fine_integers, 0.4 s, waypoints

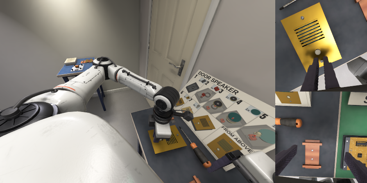R 325 -107 129, 0 0 -100, -51 -86 0, 128. L 333 155 66, 0 0 -100, -71 -70 0, 13. Base. Camera 128 63 516, 53 57 -62, 73 -68 0
32497,-10660,12891,30300,-8274,-39,12754,33311,15536,6632,-28964,12080,-21,1298,0,0,0

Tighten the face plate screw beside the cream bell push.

32512,-10672,12872,30297,-8270,-32,12800,33063,15746,6207,-31014,4884,23,1298,7,-2,-1
